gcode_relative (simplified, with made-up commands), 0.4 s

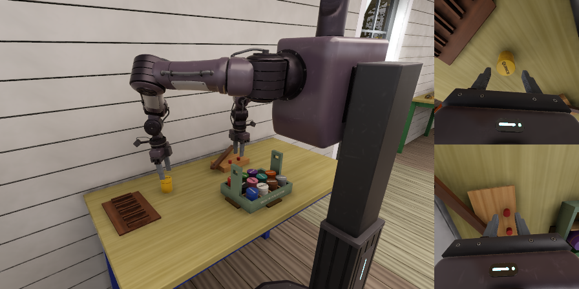R 525 -111 70, 0 0 -100, -100 -1 0, 36. L 521 303 89, -10 -10 -99, 71 -71 0, 68. Base. Camera -340 669 575, 75 -55 -37, -60 -80 0

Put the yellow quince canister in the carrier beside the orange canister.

T2 G91 G1 X-0.2 Y1.2 Z-11.2
